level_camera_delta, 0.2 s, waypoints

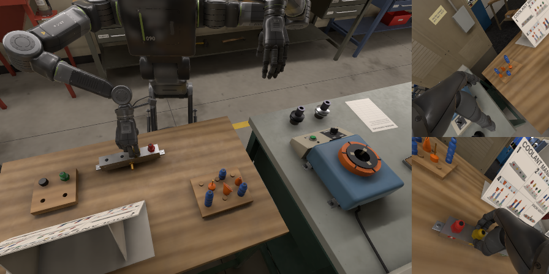R -234 741 513, 0 100 0, 16 0 -99, 20, tips 15 29 124, 24 64 125, 5 64 125, -10 40 62, -21 39 56. L 210 417 648, 0 100 0, -7 0 100, 96, tips 15 12 123, 21 -106 124, 4 -106 125, -13 -107 122, -28 -104 102. Base. Camera 1640, 4 78 62, 100 -6 0

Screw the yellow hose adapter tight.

R502500499500561500485t504528490i498486495m500486494r500500497l501501499 L500500500 B500500500
